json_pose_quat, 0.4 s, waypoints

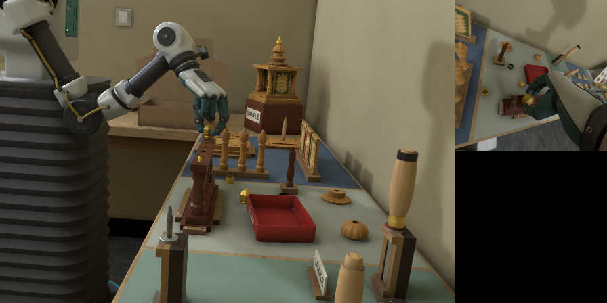R 498 -251 935, 0 1 -100, 86 -50 0, 24, tips 15 27 125, 24 67 125, 6 66 125, -10 40 66, -21 40 59. Base. Camera 568 -1233 1117, -2 97 -23, 100 4 7
{"arm": {"position": [0.498, -0.251, 0.935], "rotation": [0.004, -0.867, -0.498, -0.005], "gripper": 0.024, "thumb": [0.015, 0.027, 0.125], "index": [0.024, 0.067, 0.125], "middle": [0.006, 0.066, 0.125], "ring": [-0.010, 0.040, 0.066], "little": [-0.021, 0.040, 0.059]}, "base": [0.000, 0.000, 0.000]}

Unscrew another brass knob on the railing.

{"arm": {"position": [0.498, -0.251, 0.934], "rotation": [0.001, -0.904, -0.426, 0.001], "gripper": 0.007, "thumb": [0.017, 0.043, 0.120], "index": [0.023, 0.061, 0.123], "middle": [0.006, 0.060, 0.123], "ring": [-0.010, 0.040, 0.063], "little": [-0.021, 0.040, 0.056]}}
